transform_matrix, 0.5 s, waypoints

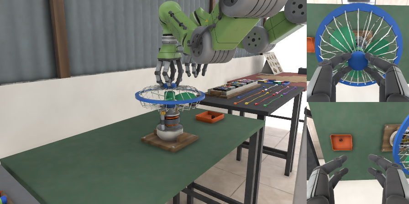R 448 -250 1010, 2 1 -100, 2 100 1, 50, tips 18 -33 146, 18 33 146, -18 33 146, -18 -33 147. L 413 7 1000, 1 -1 -100, 1 100 -1, 31, tips 19 23 145, 18 -24 145, -18 -23 145, -18 23 146. Base. Camera -145 733 1143, 65 -73 -23, -75 -66 -1
right matrix: -1.000 0.017 0.021 0.448 0.017 1.000 0.008 -0.250 -0.021 0.008 -1.000 1.010; gripper: 0.050; thumb: 0.018 -0.033 0.146; index: 0.018 0.033 0.146; middle: -0.018 0.033 0.146; ring: -0.018 -0.033 0.147
left matrix: -1.000 0.009 0.014 0.413 0.009 1.000 -0.014 0.007 -0.015 -0.013 -1.000 1.000; gripper: 0.031; thumb: 0.019 0.023 0.145; index: 0.018 -0.024 0.145; middle: -0.018 -0.023 0.145; ring: -0.018 0.023 0.146
base: 0.000 0.000 0.000

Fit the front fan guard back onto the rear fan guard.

right matrix: -1.000 0.017 0.020 0.449 0.017 1.000 0.006 -0.250 -0.020 0.007 -1.000 1.010
left matrix: -1.000 0.018 0.004 0.412 0.018 1.000 -0.001 0.008 -0.004 -0.001 -1.000 0.990; gripper: 0.016; thumb: 0.018 -0.008 0.129; index: 0.018 0.019 0.119; middle: -0.018 0.020 0.119; ring: -0.018 -0.019 0.120
base: 0.000 0.000 -0.001
